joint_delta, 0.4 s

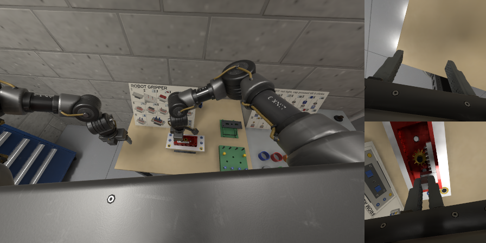R joints 78 -2 -116 93 -66 -14 103, 407 -6 121, 0 0 -100, -99 15 0, 11. L joints 86 44 -126 119 -56 -20 -20, 385 308 151, 0 0 -100, 0 -100 0, 76. Torso joints 914. Base. Camera 118 -4 794, 51 -3 -86, -6 -100 0

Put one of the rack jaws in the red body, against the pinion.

R490498495484507497487489 L500500500499500500499500 B500500500
